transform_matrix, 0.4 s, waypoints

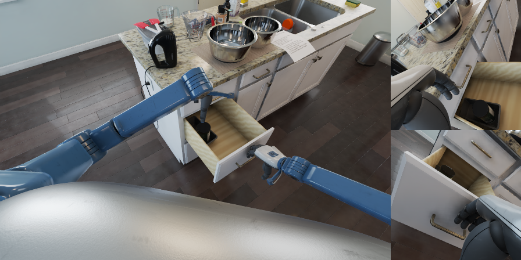R 614 -227 162, 7 5 -100, 82 57 9, 111, tips 21 0 177, 30 133 178, 6 132 178, -18 133 173, -39 135 152. L 704 86 450, 0 0 -100, -100 -8 0, 98, tips 21 -7 177, 34 -126 178, 9 -127 178, -14 -57 94, -30 -56 84. Camera 129 12 1076, 58 12 -81, 19 -98 0
right matrix: -0.572 0.817 0.072 0.614 0.820 0.570 0.048 -0.227 -0.002 0.087 -0.996 0.162; gripper: 0.111; thumb: 0.021 0.000 0.177; index: 0.030 0.133 0.178; middle: 0.006 0.132 0.178; ring: -0.018 0.133 0.173; little: -0.039 0.135 0.152
left matrix: 0.082 -0.997 0.001 0.704 -0.997 -0.082 -0.001 0.086 0.001 -0.001 -1.000 0.450; gripper: 0.098; thumb: 0.021 -0.007 0.177; index: 0.034 -0.126 0.178; middle: 0.009 -0.127 0.178; ring: -0.014 -0.057 0.094; little: -0.030 -0.056 0.084

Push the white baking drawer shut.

right matrix: -0.575 0.815 0.069 0.680 0.818 0.573 0.042 -0.161 -0.005 0.081 -0.997 0.162; gripper: 0.113; middle: 0.006 0.134 0.177; ring: -0.018 0.134 0.173
left matrix: 0.082 -0.997 0.001 0.705 -0.997 -0.082 -0.001 0.086 0.002 -0.001 -1.000 0.450; gripper: 0.099
